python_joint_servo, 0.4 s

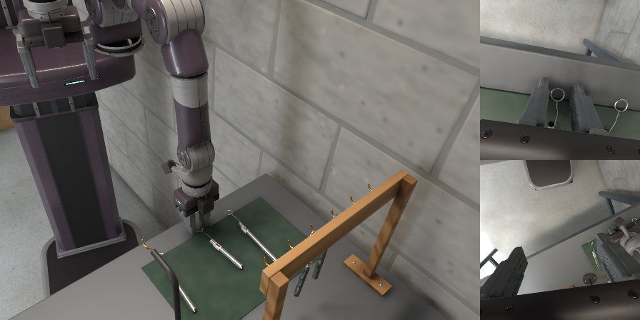R joints -48 3 13 109 0 55 48, 282 53 378, 0 0 -100, 0 100 0, 94. L joints 13 60 19 93 -1 7 6, 424 271 13, 1 0 -100, -30 95 0, 30. Torso joints 859. Base. Camera 1062 65 810, -68 33 -66, 38 92 6
right.servo_j([-0.830, 0.049, 0.233, 1.901, -0.001, 0.960, 0.830])
right.gripper.move(0.094)
left.servo_j([0.220, 1.050, 0.337, 1.624, -0.014, 0.122, 0.102])
left.gripper.move(0.030)
torso.move(0.859)
base.move(0.000, 0.000, 0.000)

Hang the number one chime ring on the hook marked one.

left.servo_j([0.219, 1.064, 0.338, 1.611, -0.018, 0.118, 0.108])
